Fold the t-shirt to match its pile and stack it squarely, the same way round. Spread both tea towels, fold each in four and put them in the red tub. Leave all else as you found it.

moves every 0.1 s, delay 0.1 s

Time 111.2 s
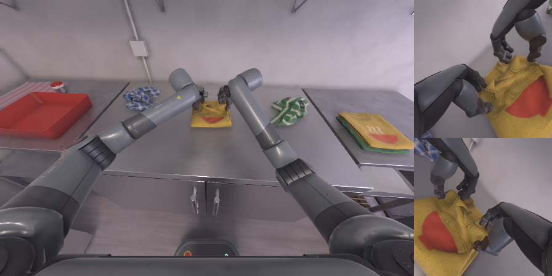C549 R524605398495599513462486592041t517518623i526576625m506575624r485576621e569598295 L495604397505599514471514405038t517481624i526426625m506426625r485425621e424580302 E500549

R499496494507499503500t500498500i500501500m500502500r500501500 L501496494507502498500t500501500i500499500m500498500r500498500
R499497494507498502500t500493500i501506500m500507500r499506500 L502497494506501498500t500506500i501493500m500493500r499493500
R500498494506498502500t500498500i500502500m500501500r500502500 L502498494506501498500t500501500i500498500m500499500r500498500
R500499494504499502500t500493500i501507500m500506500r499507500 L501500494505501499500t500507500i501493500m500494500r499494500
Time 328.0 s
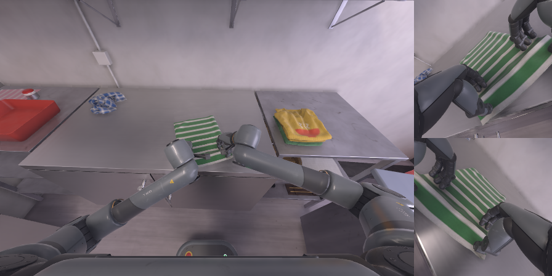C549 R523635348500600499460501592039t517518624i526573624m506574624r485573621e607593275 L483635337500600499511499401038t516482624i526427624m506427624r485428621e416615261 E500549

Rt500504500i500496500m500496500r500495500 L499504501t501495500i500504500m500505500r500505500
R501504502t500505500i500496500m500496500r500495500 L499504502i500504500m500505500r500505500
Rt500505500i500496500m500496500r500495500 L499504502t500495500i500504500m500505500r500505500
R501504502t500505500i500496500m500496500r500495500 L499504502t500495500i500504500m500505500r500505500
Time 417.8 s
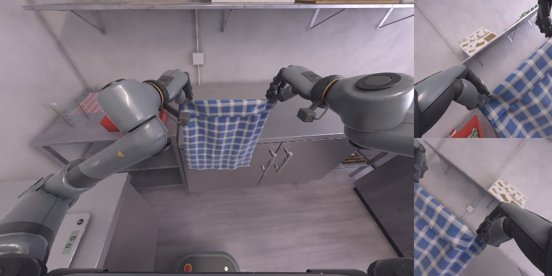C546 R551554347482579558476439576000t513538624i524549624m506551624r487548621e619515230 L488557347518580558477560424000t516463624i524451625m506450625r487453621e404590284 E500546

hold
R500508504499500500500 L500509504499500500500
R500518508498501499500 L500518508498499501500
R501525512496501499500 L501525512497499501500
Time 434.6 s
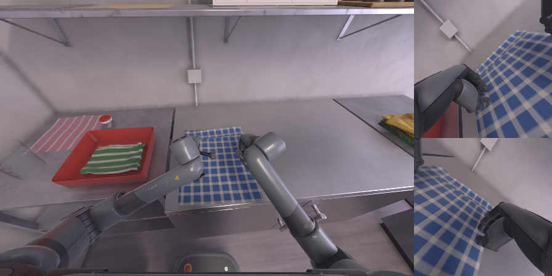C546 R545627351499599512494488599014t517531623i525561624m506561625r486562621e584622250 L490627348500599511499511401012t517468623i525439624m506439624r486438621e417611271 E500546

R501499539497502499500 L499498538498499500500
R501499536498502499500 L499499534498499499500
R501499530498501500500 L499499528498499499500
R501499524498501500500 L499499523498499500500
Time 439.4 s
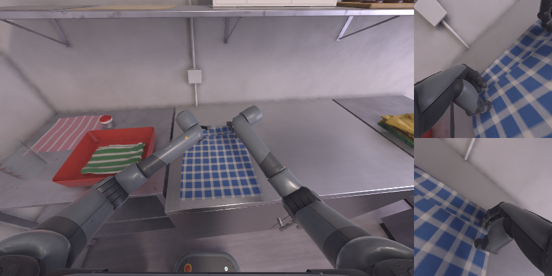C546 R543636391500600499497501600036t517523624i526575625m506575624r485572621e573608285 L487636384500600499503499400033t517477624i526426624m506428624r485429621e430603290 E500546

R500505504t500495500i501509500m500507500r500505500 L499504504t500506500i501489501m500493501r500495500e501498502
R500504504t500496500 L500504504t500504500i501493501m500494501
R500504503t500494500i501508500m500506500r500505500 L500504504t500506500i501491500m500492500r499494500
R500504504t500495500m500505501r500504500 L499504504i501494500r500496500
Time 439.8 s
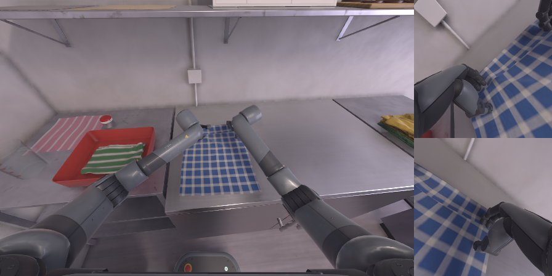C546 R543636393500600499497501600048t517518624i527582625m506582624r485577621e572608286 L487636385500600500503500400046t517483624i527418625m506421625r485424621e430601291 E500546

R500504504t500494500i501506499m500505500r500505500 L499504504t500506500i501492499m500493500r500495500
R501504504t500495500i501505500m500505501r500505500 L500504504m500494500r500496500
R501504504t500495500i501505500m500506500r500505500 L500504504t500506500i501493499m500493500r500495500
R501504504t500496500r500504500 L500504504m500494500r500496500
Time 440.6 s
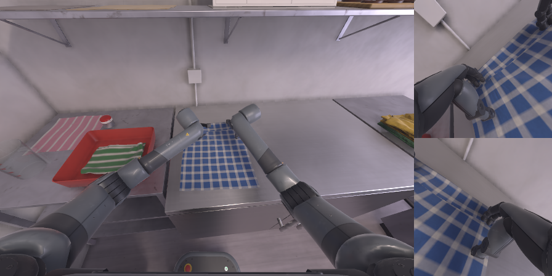C546 R543636395500600500497500600070t517506624i528593624m506592624r484588621e571606288 L487636388500600499503499400070t516494624i528406624m506408624r484412621e432600292 E500546

R501504504t500495500i500502500m500507500r500505500 L499503504t500505500i500496500m500494501r500495500
R500504503t500495500i500500501m500506500r500504500 L500503504t500504500m500495501
R500504503t500495500i500500501m500506500r500504500 L500503503t500505500i500496500m500494501r500495500
R501504504t500496500i500501500m500506500r500504500 L500503503t500504500i500500501m500495501
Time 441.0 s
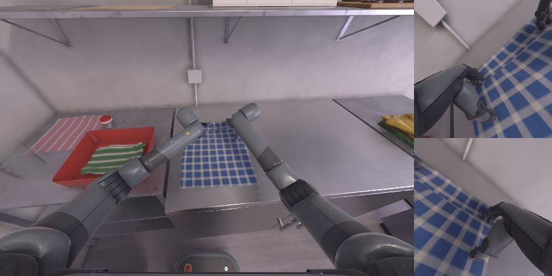C546 R543636396500600499497501600080t517501624i528597624m506597624r483593621e571605289 L487636389500600499503499400079t516499624i528402624m506403624r483408621e432600293 E500546

R501504504t500496500i500503500m500506501r500505500 L499503504t501505500i500500501m500494500r500495500
R500504504t500496500i500504500m500506501r500505500 L499503505t501504500m500495500r500496500
R500504504t500496499i500505499m500506500r500504500 L500503504t500505500i500498500m500494500r500495500
R501504503t501496499i500504499m500505500r500504500 L500503504i500497500m500495500r500496500
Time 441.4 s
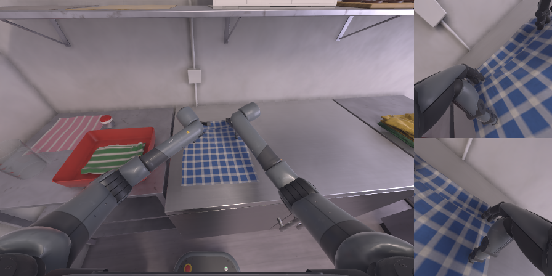C546 R543636398500600499497501600090t516495624i528599625m506603624r483598621e570604290 L487636390500600500503500400089t517504624i528400625m506397624r483402621e433599294 E500546

R501504503t501496499i500505499m500505500r500504500 L500503504t500504499i500496499m500494500r500495500
R501504504i500503499m500503500 L500503504i500497499
R500504504t500496499m500503500r500504500 L500503504t500504499i500496499m500495500r500495500
R500504503 L500503503i501494498m500497500
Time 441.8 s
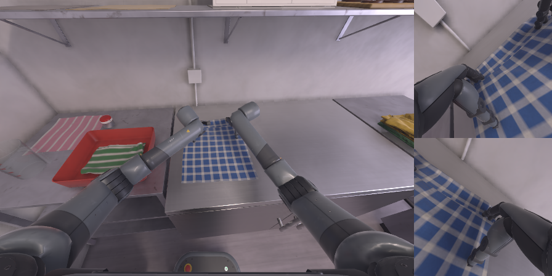C546 R543636399500600499497501600096t517489623i529606624m506610624r482604621e570603291 L487636392500600500503500400096t517510623i529397625m506391624r482396621e433599294 E500546

R500503503i500503499m500501500 L500503503i501494498
Rm500499501 Li500499500m500501500
Ri500504499m500498501 Li500502501m500502500
Rm500497501 Lm500503500
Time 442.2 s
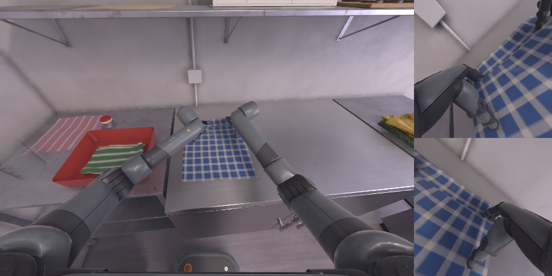C546 R543636400500600499497501600096t517487622i529605624m506611624r482607621e569603292 L487636392500600500503500400096t516512622i529392623m506388624r482393621e434598295 E500546

Ri500501500 Lm500504501
Ri500499500m500496500 Lm500505501
Lm500505501
Rm500495501 Lm500506501
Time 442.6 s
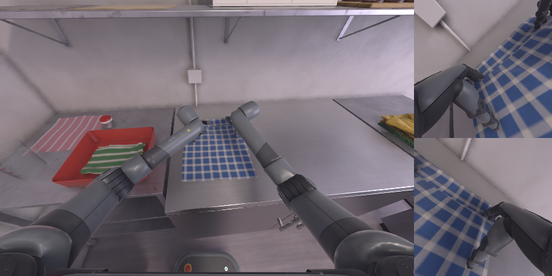C546 R543636400500600499497501600096t517487622i529607623m506611624r482607621e569603291 L487636392500600500503500400096t516512622i529394623m506389624r482393621e434598295 E500546

Ri500503499
Rm500496501 Lm500505501
Ri500505498m500496501 Lm500505501
R501504500i500502499
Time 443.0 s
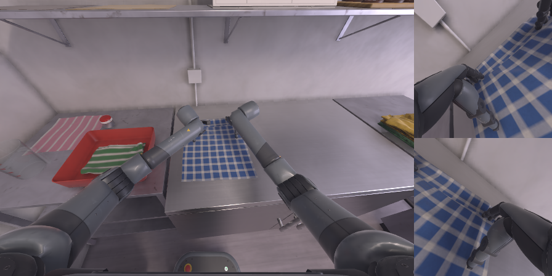C546 R543636400500600499497501600096t517487622i529604624m506608624r482607621e569602292 L487636392500600500503500400096t516512622i529394623m506392624r482393621e434598295 E500546

Rm500496501
R501502500t500502501i500499501m500498501r500495500 L500501500t500499500i500501500m500503501r501506500
R501499499t500507502i500497501m500497501r501493500 L500497500t500493502i500504501m500504501r501507500
R501495500t500505501i500498500m500494500r500496500 L500494500i500502501r500501500
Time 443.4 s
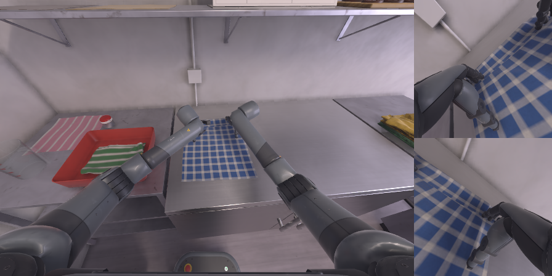C546 R543636400500600499497501600096t517488622i529603624m506607625r482604621e569602292 L487636392500600499503499400096t517512622i529396624m506394624r482396621e434598295 E500546

R500492500t500503501m500495500 L500491500i500503500m500505500r500503500
R500490500500500500500t500504501i500497500m500496500r500498500 L500489499t500494500i500502499m500509499r500504500
R500490499t500502501i500499500m500499500r500495500 L500490497500501500500m500504500r500504500
R499490500502498500500t500510502i500494501m500497500 L501491495501502500500i499506499m500505500r500504500
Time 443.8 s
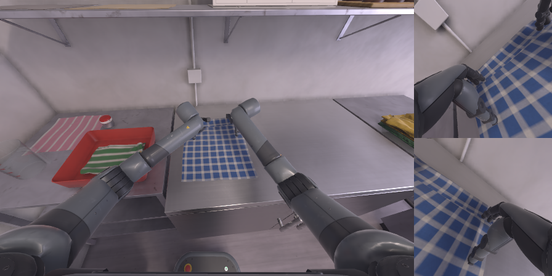C546 R543633400500600498497502600090t517494624i528600625m506602625r483600621e570602292 L487632392500600499503499400084t517503624i528403626m506402624r483401621e434597295 E500546

R497491502505495501500t500502500i500497500m500496500 L503492492503504500500t500497499i500503499m500505500r500504500
R495491504507493502500t500502499i500496500m500495500r500497500 L505492486504505499500t500495500i500504500m500505500r501509500
R492491506507492502500t500499499m500495500 L507491480504506499500t500494500i500505500m500505500r500504500
R488490509508492501500t500501499i500497500m500495500r500496500 L509491476504506500500t500493500i499505500m500505500r500504500
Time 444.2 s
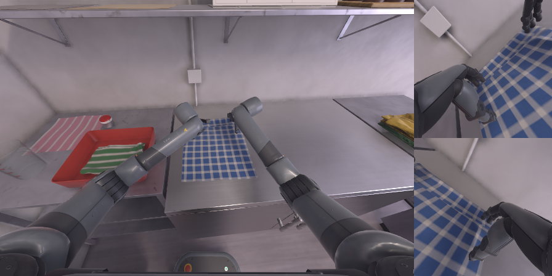C546 R541629401498600506489494599082t517498624i528595625m506597625r483595621e571602291 L488628387501600503496503400075t517498623i528407625m506407625r483408621e430599292 E500546

R485490512508492501500t500504500i500497500m500496500 L511493472504506500500i500505500m500505500r500504500
R483492513508492502500t500509501i500496500m500498500r500496500 L513494468504507500500t500495500i500505500m500505500r501509500e486509485
R481493514509492502500t500501500i500499500m500498500r500499500 L515495467505507500500t500495500i500505500m500505500r500504500e487509485
R481494513509491502500t500503500i500496500m500495500r500496500 L516497468505507499500t500495500i500505500m500505500r500504500
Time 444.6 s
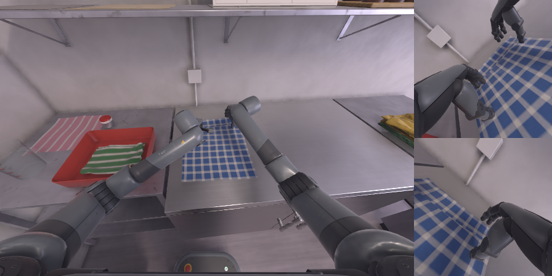C546 R535625407495598517478482596072t517503624i528591625m506593625r483591621e570601292 L493625375501599511486511402062t517492623i527414625m506413625r484414621e425603286 E500546

R482496512509491502500t500501499r500496500 L517499469504507499500t500495500i500505500m500505500r500504500
R483499510507492502500i500496500m500496500 L521501470504507499500t500496500i500505500m500505500
R483500508506493502500i500501500m500499500 L527503469505507499500t500495500i500503500m500501500r500505500
R483501507505494502500t500507500i500496500m500497500 L531505469505507498500t501486498i499507499m500504499r500504500
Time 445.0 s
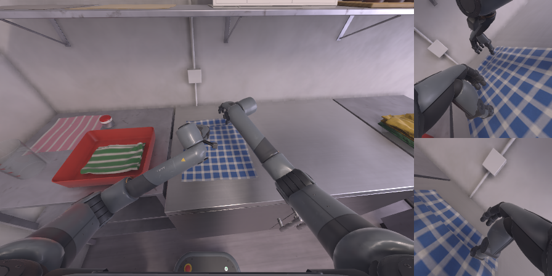C546 R526623412489595528466470589067t517505624i527588625m506588625r484588621e568600294 L502624361504598518477519405050t517486623i527420625m506419625r484418621e422608280 E500546

R483502507504495502500t500502500i500499500m500499500 L532506470504507498500t500499500i500501500m500501500
R484502506504495502500t500505500i500498500m500498500 L530507474504507499500t500495500i500505500m500504500r500502500e506507494
R484503505504495502500t500498500i500501500m500501500 L526508477504507499500t499505501i500499500m500502500e504505495
R484505505503495502500 L520507482504506499500t500501500m500500501r500502500
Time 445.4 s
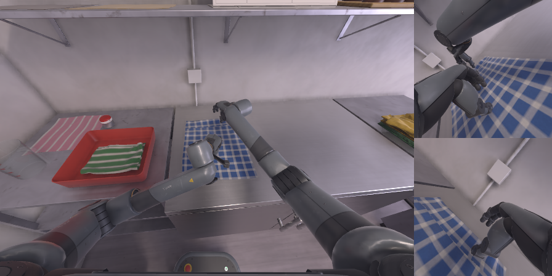C546 R520624415485593532461464585062t517508624i527586625m506586625r484587621e565598296 L514626350508597524469525408042t517481623i526423625m506421624r485422621e424612276 E500546

R484505504503496501500m500501500 L513506488503504499500t500503500i500499500m500501500
R485505504503496501500 L508506492501503499500
R486505503503496501500 L505506494
R488505502502497501500 L503505497
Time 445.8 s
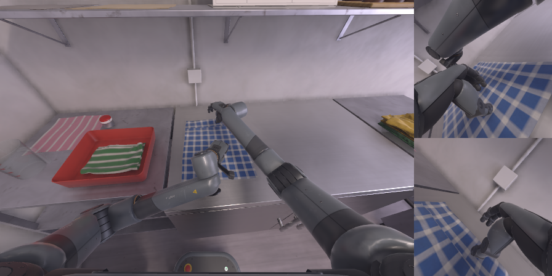C546 R512626418480591536455459580064t517507624i527587625m506587625r484587621e562596297 L520630344511596527463529412043t517483623i526423624m506423625r485423621e425614273 E500546

R490505502502497501500 L502505498
R492503502
R496502500501499501500 L500501499
hold
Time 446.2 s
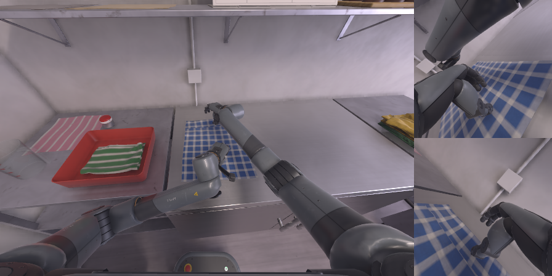C546 R508628418478590537453457577064t517507624i527587625m506587625r484587621e559595298 L521631343511596527463529412043t517483623i526423624m506423624r485424621e426614272 E500546

hold
L500500500
R500501500 L500501500
R500502500 L500502500
R500504499 L500504500
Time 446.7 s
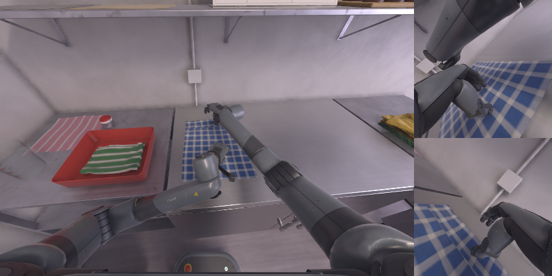C546 R508628418477590537453456577064t517507624i527587625m506587625r484587621e559595298 L521631343511596527463529412043t517483623i526423624m506423624r485424621e426614272 E500546

R500506499 L500505500
R500506499 L500505500
R500506500 L500505500
R500506500 L499505500
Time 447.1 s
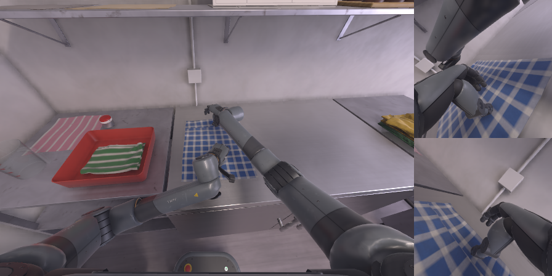C546 R507630418477590537453456577064t517507624i527587625m506587625r484587621e559596298 L521633343511596527463529412043t517483623i526423624m506423624r485424621e426615272 E500546

R500504500 L499506500
R500504500 L500507500t500501501
hold
Rt500499500
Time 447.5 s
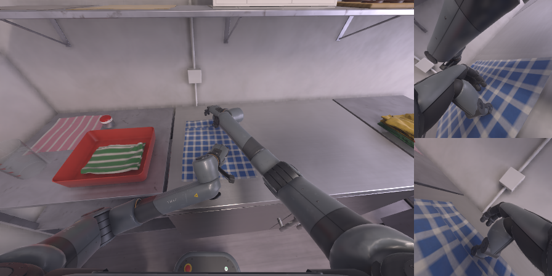C546 R508632418477590538453456577063t517507624i527587625m506587625r484587621e558596298 L521634344512596527463530412041t516481623i526423624m506423624r485424621e426615272 E500546

Lt501503501
R501503502t500498500 Lt501504501
Lt501505501
hold
Rt500498500 L500507500
R501503502 L500507496t501506501
R501503503 L500507492
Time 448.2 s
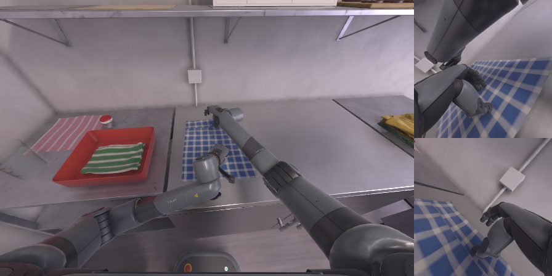C546 R508632418477590537453456577063t517508624i527587625m506587625r484587621e558596299 L521633343511596527463529412040t516480623i526423624m506423624r485424621e426615272 E500546

R501503503t500497500 L501506489t502509501
R500503503 L501506486499500501500t502511501
R500503504 L501506484498500501500t502512501e497502494
R501503504501500500500 L501506483t502513501e497502494
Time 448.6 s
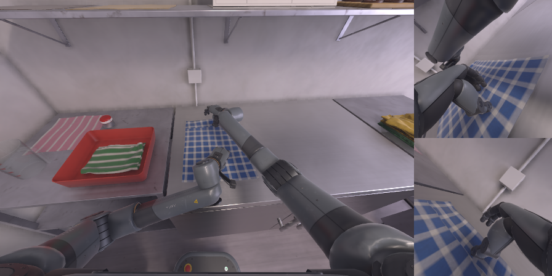C546 R507631419477590537453456577065t517505623i527587625m506587625r484587621e558595299 L521634338511596527462529412037t516477623i526423624m506423624r485424621e425616270 E500546

R501504504 L501506482t502515501
R501504504501500501500t499501500 L502506481498500500500t503516500
R501504504t499502501 L502506480497500501500t503517500
R502504504 L502506481t503518500
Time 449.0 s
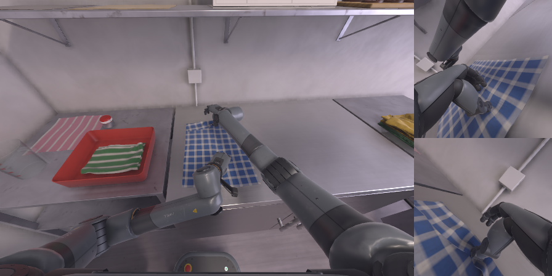C546 R507631421477590538453456577067t518504623i527587625m506587625r484587621e557593300 L522634331511596525462528412038t517478623i526423624m506423624r485424621e425617267 E500546

R501504504502500500500t498503500 L502506481t502518501
R501504504 L502506482498500500500t502518501
R501504504t498503500 L501506484t502518501
R501504504501500501500t499502500 L501507486498500501500t502518501
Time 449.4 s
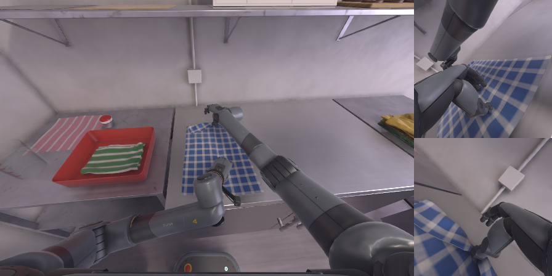C546 R507631422477589538453455576065t517506624i527587625m506587625r484587621e556592301 L522634325510596524462526411041t517481623i526423624m506423624r485424621e425618264 E500546

R500503503 L501507488
L501507490
Lt502518500
Lt502518500
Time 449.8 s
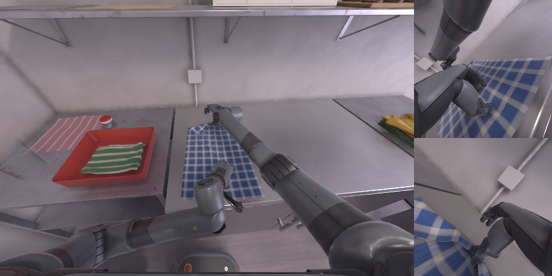C546 R507631422476589539454455576065t517506624i527587625m506587625r484587621e555591302 L523634320510597523462525411042t517482623i526423624m506423624r485424621e425619262 E500546

Rt499502500
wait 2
R501501501 Lt501518500
R501497502t499503500
R501493502501501500500 Lt501518500
R501489501501502500500t501500500
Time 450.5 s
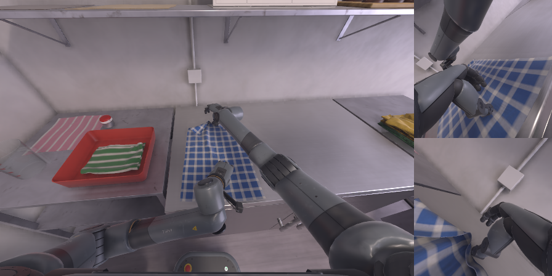C546 R508631422476589539454455576063t516507624i527587625m506587625r484587621e556591301 L523633320510597523462525411045t517485623i526423624m506423624r485424621e425619262 E500546

R502490500500503500500 Lt501514500
R503491500500503500500t501498500
R508493497499505500500 Lt500512500
R518495492498509499500e513516489 Lt500511500
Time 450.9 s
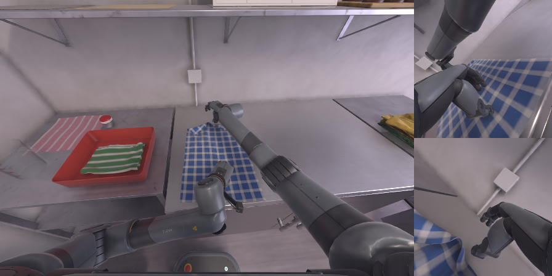C546 R508627423478589540456454577063t517508624i527587625m506587625r484587621e556592300 L523633320510597522462524411047t518487624i526423624m506423624r485424621e425619262 E500546

R527495487498511499500e519520484 Lt500510500
R534496483498511499500e520522481 Lt500509500
R536497482498511499500e518522480 Lt499508501
R533499482498511499500 Lt500507501e497500500
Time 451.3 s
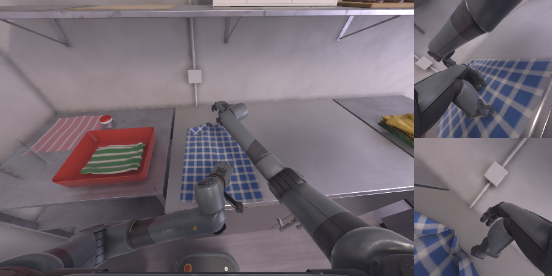C546 R520624417485590540468457585064t517507624i527587625m506587625r484587621e563601294 L523634320510597522462524411047t517487624i526423624m506423624r485424621e425619262 E500546

R529500484498510500500 Lt500507501
R524503486498509500500 Lt500506500
R520505488498508499500
R516507489499506499500 Lt500506500
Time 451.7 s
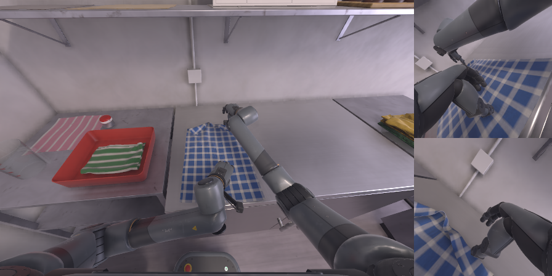C546 R532623411491591540480459589064t517507624i527587625m506587625r484587621e569608286 L523633320510597522462524411046t517486624i526423624m506423624r485424621e425619263 E500546

R513507491499505500500 Lt500505500
R511507492499505500500
R507505495499504500500 Lt500504500
R503503498
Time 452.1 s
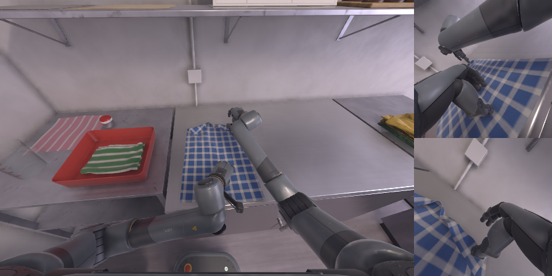C546 R539626405495592539490461591064t517507624i527587625m506587625r484587621e570612281 L523633320510597522462524411045t517485624i526423624m506423624r485424621e425619263 E500546

Lt500503500
hold
Lt500503500
Lt500502500
hold
R500501502
Lt500501501
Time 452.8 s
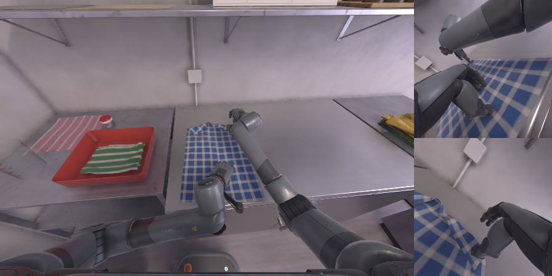C546 R540627404496592539491461592064t517507624i527587625m506587625r484587621e570612280 L523634319510597522462524411045t517485623i526423624m506423624r485424621e425619263 E500546

hold
R500502501
Lt500500501
R501502501
R505504502
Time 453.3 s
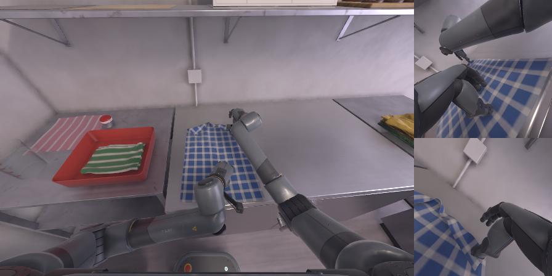C546 R540627405496592539491461592064t517507624i527587625m506587625r484587621e570612281 L523633319510597522462524411044t517484624i526423624m506423624r485424621e425619263 E500546

R508506503
R509508503
R508509502
R506509502 Lt500500499
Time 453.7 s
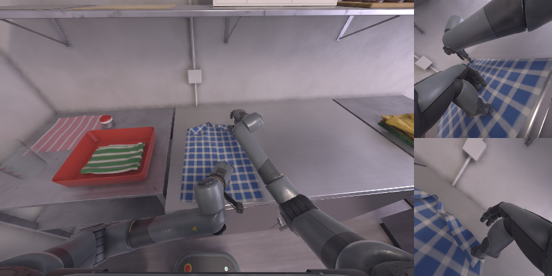C546 R542628405496592539491461592064t517507624i527587625m506587625r484587621e571612280 L523633319510597522462524411044t517484624i526423624m506423624r485424621e425619263 E500546

R503508502
R501507501
R500506501 Lt500499500
hold
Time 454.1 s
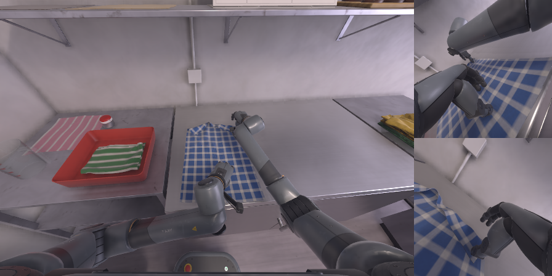C546 R544632406496592539491461592064t517507624i527587625m506587625r484587621e571613280 L523634319510597522462524411044t517484623i526423624m506423624r485424621e425619263 E500546

hold
Rt500499500 Lt501499501
hold
R500503503
R502503508501500500500
R504503512t500498500
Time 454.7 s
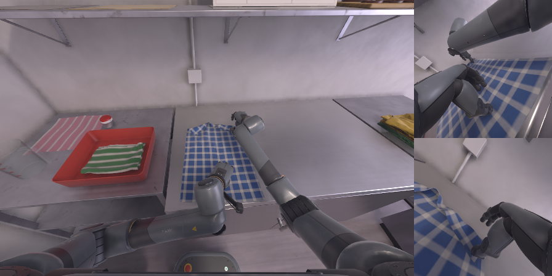C546 R544632406496592539491461592063t517507624i527587625m506587625r484587621e571612280 L523634319510597522462524411043t517483624i526423624m506423624r485424621e425619263 E500546

R505504515
R506504515501500500500
R506504515
R506504516501500500500
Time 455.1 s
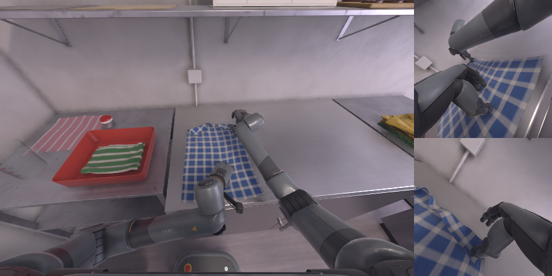C546 R545632410496592539491460591065t517506624i527587625m506587625r484587621e570610284 L523634320510597522462524411042t517482624i526423624m506423624r485424621e425619263 E500546

R507504517t499501500
R507504516502500500500 Lt500503500
R507504516t499502500
R506504516
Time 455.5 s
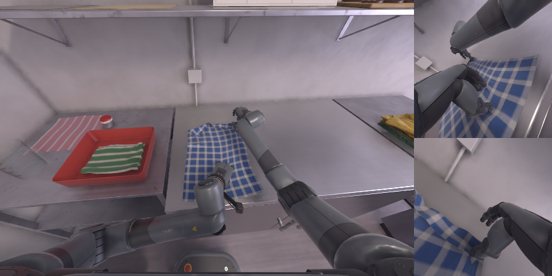C546 R548632416496591540491459591066t517505623i527587625m506587625r484587621e570606289 L523634320510597522462524411040t517480624i526423624m506423624r485424621e425619263 E500546

R507504517501500499500t499502500 Lt500505501
R507504517502500499500
R507504516t499502501 Lt500506501
R507504516 Lt500507501
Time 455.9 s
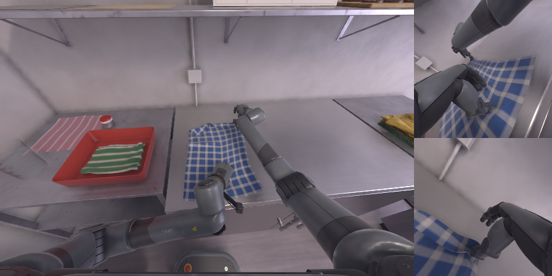C546 R550631424496591542491458590065t517506623i527587625m506587625r484587621e568601294 L523634320510597522462524411040t517480623i526423624m506423624r485424621e425619263 E500546

R507503517502500500500t499502500
R507502517 Lt500508500
R507501517502500500500
R507499516502500500500 Lt500508500
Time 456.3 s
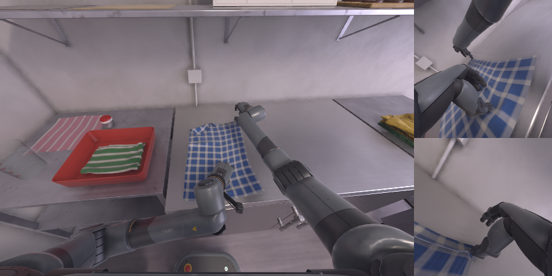C546 R553631430496590543491456590064t517507624i527587625m506587625r484587621e565594300 L523634320510597522462524411040t517480623i526423624m506423624r485424621e425619263 E500546

Rt500499500 Lt500508501
R501499503 Lt500508501
Rt501499500
hold
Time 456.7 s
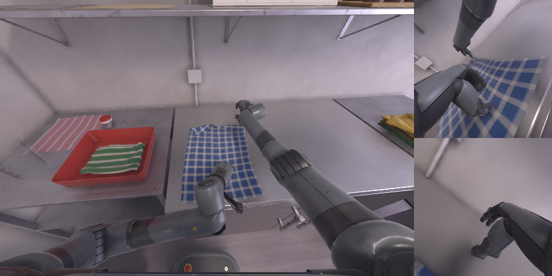C546 R555631434496589545491455589063t516507624i527587625m506587625r484587621e562588303 L523634320510597522462524411041t517481623i526423624m506423624r485424621e425619263 E500546

hold
hold
R499497500 L499503502t499510501i500499500m500499500r500499499
R499495500500499500500 L500500503t499511501i500498500m500498500r500498499
R500494499 L500496505499500501500t499511501r500498500
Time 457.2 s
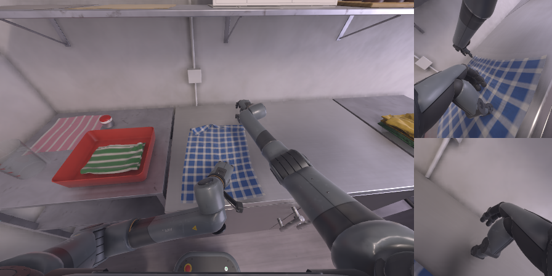C546 R554630434495589545491455589064t517507624i527587625m506587625r484587621e562588303 L523633320510597522462524411044t517484623i526423624m506423624r485423621e425619263 E500546

R500493498500499500500 L500493506t499509500i500498500m500498500r500497500
R500492497500499500500 L500491508t500502500i500498500m500498500
R500492496500498500500 L500491509500499500500i500501500m500501500r500499500
R499493496500498500500 L500492511t501493500m500499500r500502500
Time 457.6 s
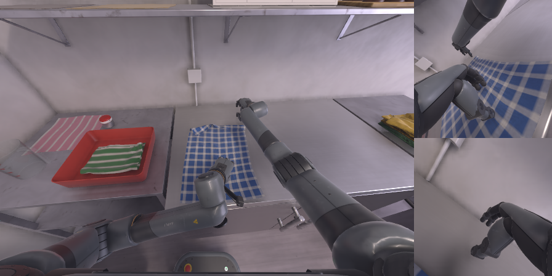C546 R554627433495589545489455589064t517507624i527587625m506587625r484587621e565590302 L523631323509597521462522410056t516493624i527421624m506420624r484420621e426618265 E500546

R498494496500498500500 L500494513t501496500i500497500m500497500r500497500
R499496495500497500500 L499495516501499499500r500497500
R499499493499496500500 L498495519502499499500t500501499i500495500m500497500r500496500
R497499491499495500500 L498496523503499499500m500498500e500494511
